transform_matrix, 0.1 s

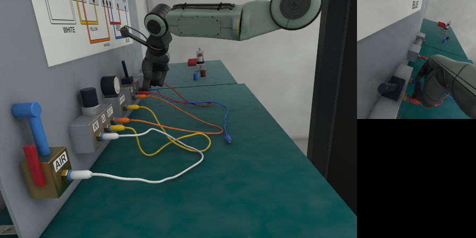R 231 -563 78, 31 -19 -93, -77 -62 -12, 0, tips 18 45 128, 24 70 132, 8 54 76, -13 52 67. Base. Camera 721 156 280, -62 -71 -34, -73 68 -8
matrix: 0.556 -0.773 0.306 0.231 -0.758 -0.623 -0.195 -0.563 0.341 -0.123 -0.932 0.078; gripper: 0.000; thumb: 0.018 0.045 0.128; index: 0.024 0.070 0.132; middle: 0.008 0.054 0.076; ring: -0.013 0.052 0.067
base: 0.000 0.000 0.000

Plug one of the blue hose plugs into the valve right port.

matrix: 0.559 -0.771 0.304 0.233 -0.757 -0.625 -0.192 -0.564 0.338 -0.123 -0.933 0.080; thumb: 0.019 0.045 0.128; index: 0.024 0.070 0.131
